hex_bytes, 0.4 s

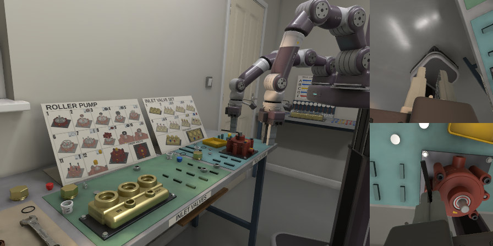R 256 249 1095, 0 100 0, 38 0 92, 5. L 334 227 832, 0 100 1, -26 -1 96, 19. Base. Camera 378, 1 20 98, 100 -5 0

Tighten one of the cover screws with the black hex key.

7006F77F67F87FA180FFC800800800800800800CB7800800800
